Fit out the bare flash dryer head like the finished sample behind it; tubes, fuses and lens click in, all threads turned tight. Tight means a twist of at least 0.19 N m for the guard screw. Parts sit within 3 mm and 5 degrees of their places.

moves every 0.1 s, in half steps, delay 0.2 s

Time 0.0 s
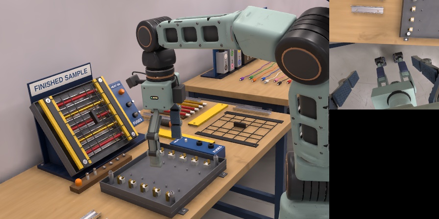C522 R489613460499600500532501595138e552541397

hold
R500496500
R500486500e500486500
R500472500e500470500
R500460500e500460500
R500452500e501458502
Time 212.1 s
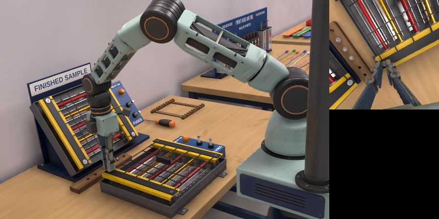C522 R438660537500600500577500436013e494539492

R500502500500394500500
R500500500500392500500
R500498500498394501500
R500500500498392501500
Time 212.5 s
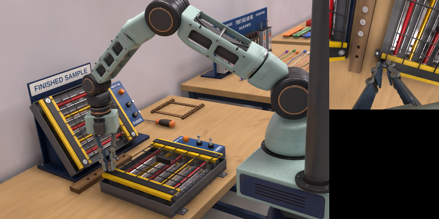C522 R438660536500600500599500511013e497537499

R500502500500392500500
R500500500500394500500
R500500500500394500500
R501500502500392500500
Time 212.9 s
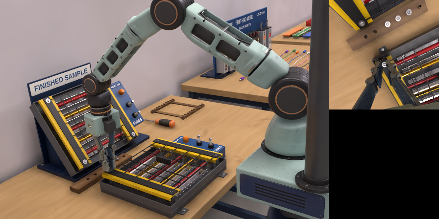C522 R438661536500600500560500580013e500536506

R500500500500394500500
R500500500500394500500
R500500500500392500500
R500502500500392500500
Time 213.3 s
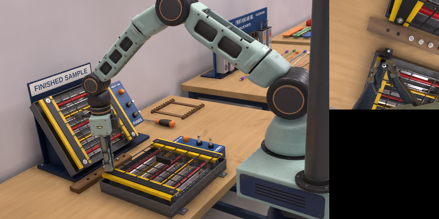C522 R438660537500600500484500599013e503536513

R500502500500392500500
R500500500500390500500
R500500500500392500500
R500500500500394500500
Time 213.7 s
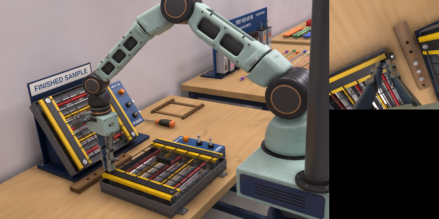C522 R438661537500600500417500556013e507537520

R500502500500394500500
R500502500500398500500
R500508500500430500500
R500514500500474500487
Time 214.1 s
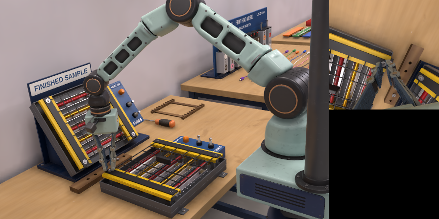C522 R438661537500600500402500479013e510540526

R500512500500532500500
R500510500498584501500
R497510499498606501500
R497510499500614500500
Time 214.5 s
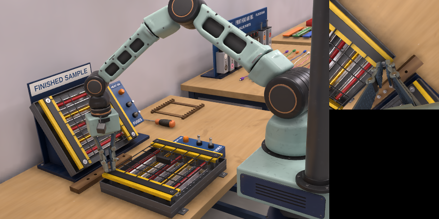C522 R438661537500600500403500477008e509540526

R496510498500614500500
R496510498500614500500
R494510499500612500500
R494510499500614500500e477496458
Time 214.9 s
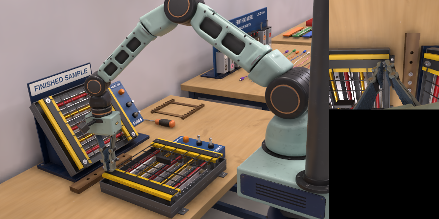C522 R439662537500600500417500555008e506538519

R494510499500612500500
R493508500500614500500
R493510500500616500500
R493510500501612502500
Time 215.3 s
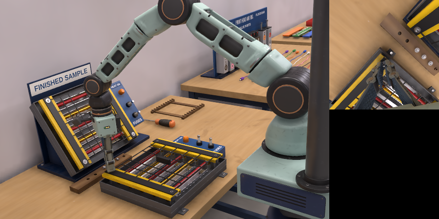C522 R439661537500600500485500599008e502536511

R493510500501614502500
R494508501500614500500
R494510501500614500500
R494510501501614502500
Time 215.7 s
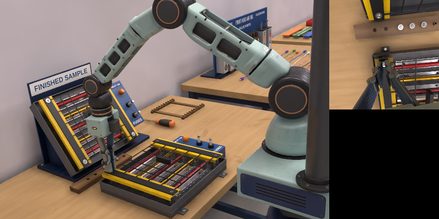C522 R439661536500600500563500578008e499537504

R495510503501614502500
R495510503500616500500
R497510502502612499500
R497510502502612499500
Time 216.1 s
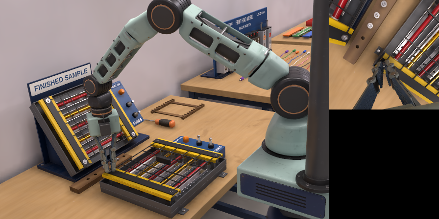C522 R438661536500600499600500506008e496538497

R497510502500612500500
R498510501500614500500
R498510501502614499500
R498510501501616497500
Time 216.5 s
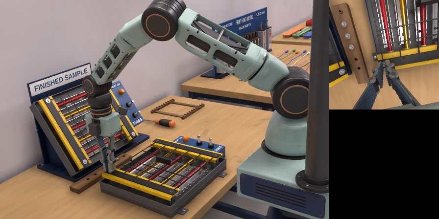C522 R438661536500600500565500424008e493540490

R500510500499614498500
R500510500500614500500
R500510500502614499500
R499510498499608498500
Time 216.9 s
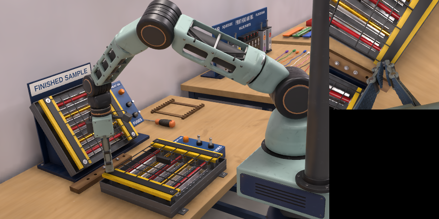C522 R438661537500600500498500400008e490544484

R499510498499568498500
R499510498500526500500
hold
hold
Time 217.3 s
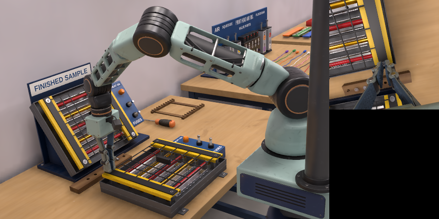C522 R438661537500600500442500419008e488546480

R499502498499494498510
R499494498499480498505e502498496
R499494498500444500500
R499496498501410502500
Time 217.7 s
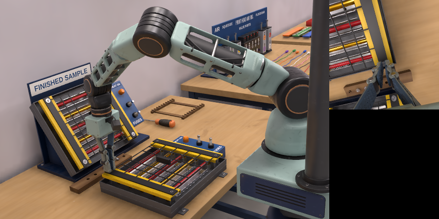C522 R438661537500600500444500417012e488546480

R500498500501394502500
R498498501501392502500
R498498501500388500500
R500500500500392500500
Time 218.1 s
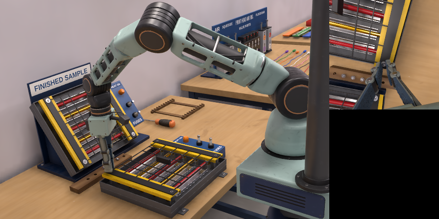C522 R438661537500600500507500400013e491542485

R500500500498392501500
R500500500500390500500
R500500500500390500500
R500500500500392500500
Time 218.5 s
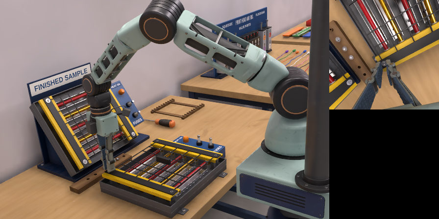C522 R438661537500600500578500437013e494539492

R500500500500392500500
R500500500498392501500
R500500500498392501500
R499500503500392500500
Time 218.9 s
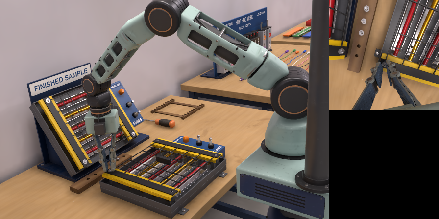C522 R438661536500600500599500515013e497537499

R500500500500392500500
R500500500500392500500
R500500500500390500500
R500500500500392500500
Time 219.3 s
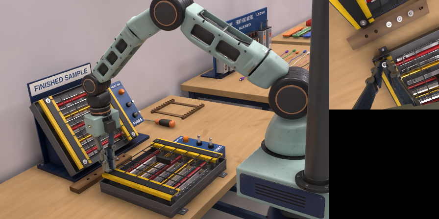C522 R438661537500600500556500583013e500536506

R500500500500392500500
R500500500500392500500
R500502500500392500500
R500502500500390500500
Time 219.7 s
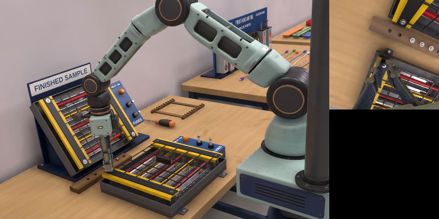C522 R438661537500600500478500598013e503536513

R500500500500392500500
R500500500500398500500
R500508500500428500500
R500514500500474500487
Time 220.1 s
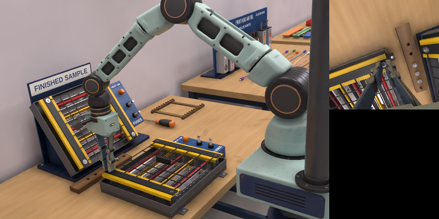C522 R438661537500600500414500550013e506538520

R500514500500532500500
R500514500498580501500e483498473
R497514502498602501500
R498512501500606500500
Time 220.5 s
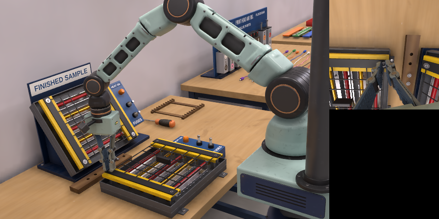C522 R438661536500600500412500547001e506537518

R497512499500606500500
R497512499500606500500
R497512499499606498500
R497512499499606498500
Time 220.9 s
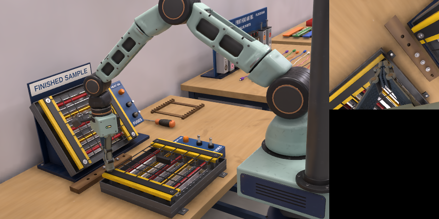C522 R438661537500600500480500598000e502536512

R497512499500608500500
R496512498500606500500
R496512498500608500500
R496512498500606500500
